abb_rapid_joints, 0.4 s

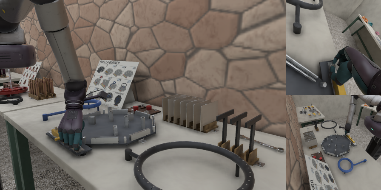R joints 68 83 27 116 54 -69 -5, 254 -269 842, 0 0 -100, -35 -94 0, 3, tips 18 33 106, 18 58 108, 7 44 71, -10 40 63, -21 39 56. Torso joints 886. Base. Camera 157 -1024 1189, 41 89 -22, 91 -42 -2
MoveAbsJ [67.8,82.7,27.4,116.3,53.8,-69.1,-4.6], vmax, fine, tool0;
g_MoveTo 2.8;
Set_thumb [17.8,32.9,106.4];
Set_index [18.3,57.9,108.0];
Set_middle [6.7,43.7,71.0];
Set_ring [-10.0,40.0,63.3];
Set_little [-20.9,39.0,56.4];
Set_torso [886.3];
Set_base [0.0,0.0,0.0];

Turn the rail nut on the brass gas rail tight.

MoveAbsJ [68.3,83.4,29.9,113.9,61.2,-70.4,-2.7], vmax, fine, tool0;
g_MoveTo 0.0;
Set_thumb [18.6,45.1,100.0];
Set_index [21.1,44.8,100.7];
Set_middle [6.7,43.8,66.0];
Set_ring [-10.0,40.0,58.8];
Set_little [-20.9,39.5,53.6];
Set_base [-0.1,0.0,0.0];
